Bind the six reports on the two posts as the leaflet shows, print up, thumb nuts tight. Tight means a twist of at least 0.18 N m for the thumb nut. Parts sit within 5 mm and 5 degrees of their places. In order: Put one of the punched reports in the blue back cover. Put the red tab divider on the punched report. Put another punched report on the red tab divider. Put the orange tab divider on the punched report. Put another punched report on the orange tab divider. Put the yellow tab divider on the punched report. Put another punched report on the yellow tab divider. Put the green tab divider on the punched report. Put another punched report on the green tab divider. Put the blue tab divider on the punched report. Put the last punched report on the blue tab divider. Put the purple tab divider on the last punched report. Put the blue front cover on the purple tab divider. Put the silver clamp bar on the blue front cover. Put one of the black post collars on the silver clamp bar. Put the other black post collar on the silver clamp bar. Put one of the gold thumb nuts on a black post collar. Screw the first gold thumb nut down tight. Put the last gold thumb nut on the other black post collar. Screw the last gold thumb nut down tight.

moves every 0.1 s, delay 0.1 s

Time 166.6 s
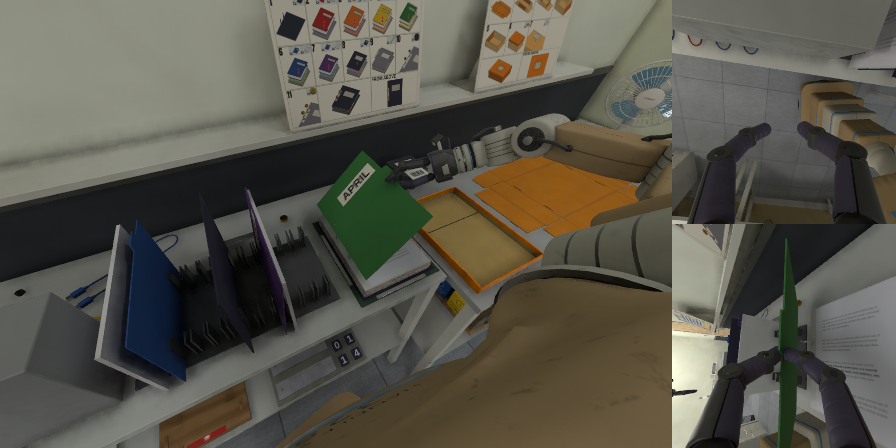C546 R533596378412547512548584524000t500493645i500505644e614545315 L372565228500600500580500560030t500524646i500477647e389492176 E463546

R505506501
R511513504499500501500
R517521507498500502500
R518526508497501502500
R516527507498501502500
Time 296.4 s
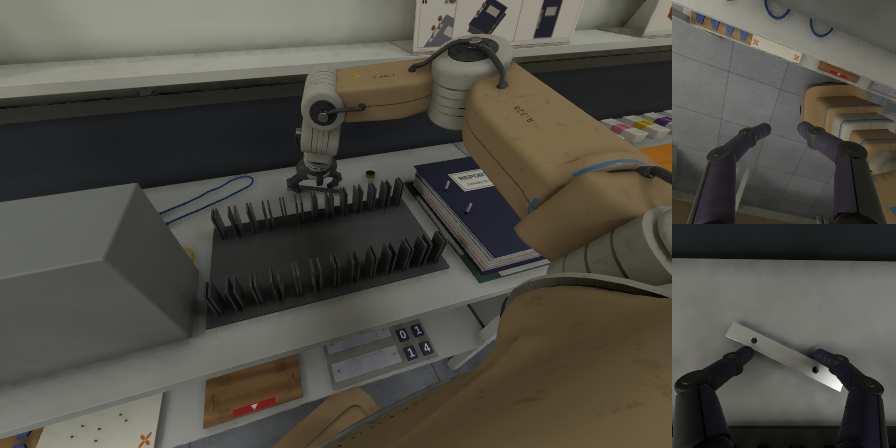C546 R484606385490587548598501519068t500457642i500542643e541529342 L375565224500600500580500560030t500524646i500477647e390493172 E463546

R500499498500514499500e474495493
R500499499500514499500e474493491
R500499499501515500500
R500499499501514500500e477498491
R501499499500511500500
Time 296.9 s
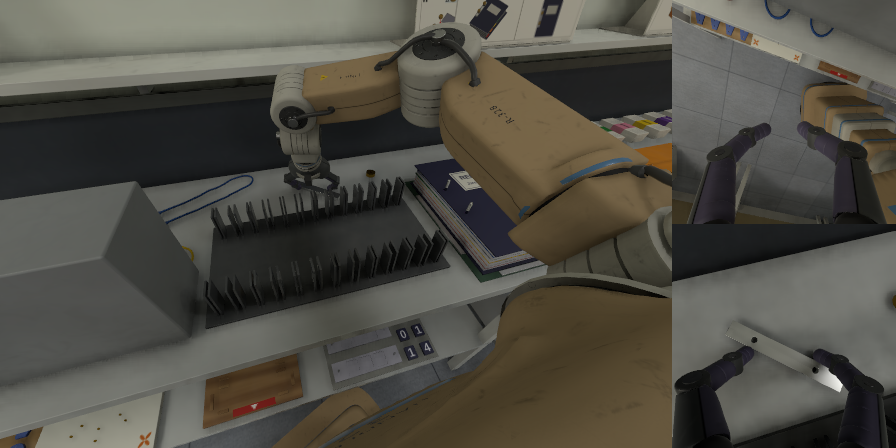C546 R484606385502587550600500495068t500457642i500542643e531526339 L375564224500600500580500560030t500524646i500477647e391492172 E463546

R501499499500507500500
R501499500500503500500
hold
hold
R502499499
hold
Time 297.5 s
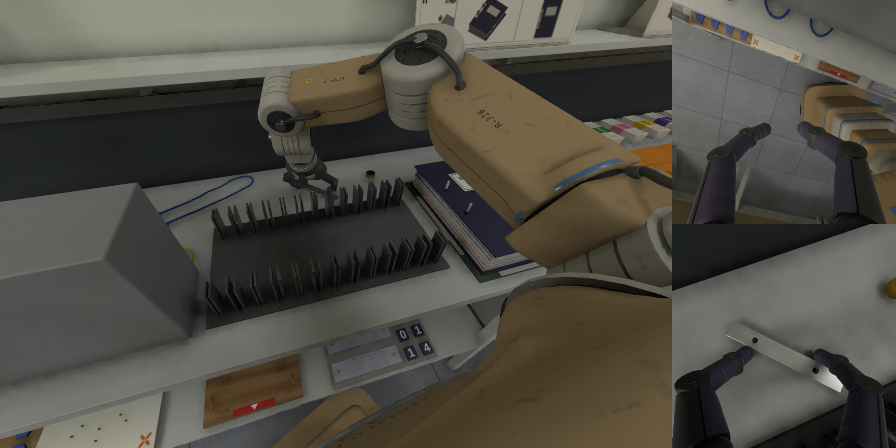C546 R484606385507587549599500486068t500457642i500542643e526526337 L375565224500600500580500560030t500524646i500477647e390493172 E463546

hold
hold
hold
R502499500
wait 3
R502498500500493500500
R503496499500486500500
R504494499500484501500
